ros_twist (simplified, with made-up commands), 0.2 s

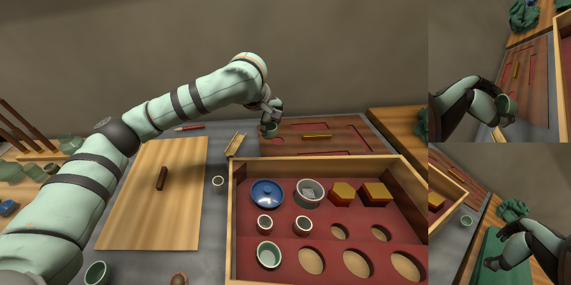R 520 -362 172, 0 -1 -100, 100 0 0, 46, tips 13 10 104, 18 69 105, 3 69 105. L 629 94 140, 0 0 -100, -94 34 -1, 37, tips 13 -12 105, 18 -62 105, 3 -63 105. Base. Head 25 28. Camera 235 38 465, 62 38 -69, 41 -90 -13

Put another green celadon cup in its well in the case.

right_twist: {linear: {x: -0.001, y: -0.002, z: 0.000}, angular: {x: 0.00, y: 0.00, z: 0.00}}
right_gripper: {position: 0.046}
right_thumb: {thumb_x: 0.000, thumb_y: 0.000, thumb_z: 0.000}
right_index: {index_x: 0.000, index_y: 0.000, index_z: 0.000}
right_middle: {middle_x: 0.000, middle_y: 0.000, middle_z: 0.000}
left_twist: {linear: {x: -0.184, y: -0.174, z: 0.079}, angular: {x: 0.04, y: 0.00, z: -0.03}}
left_gripper: {position: 0.023}
left_thumb: {thumb_x: 0.000, thumb_y: 0.000, thumb_z: 0.000}
left_index: {index_x: 0.000, index_y: 0.000, index_z: 0.000}
left_middle: {middle_x: 0.000, middle_y: 0.000, middle_z: 0.000}
cmd_vel: {linear: {x: 0.000, y: 0.000}, angular: {z: 0.00}}
head: {pan: 0.00, tilt: 0.00}
